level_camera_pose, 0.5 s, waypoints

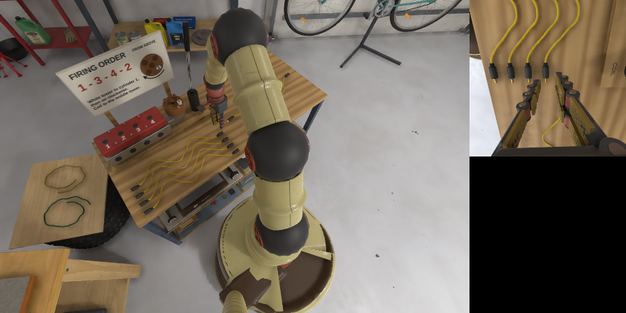R -75 862 654, 0 100 1, -64 0 77, 27. Base. Camera 960, 0 88 47, 100 0 0
R481715414500600501436500577027 B500500500

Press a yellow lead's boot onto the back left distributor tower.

R480735410502600502438500578027
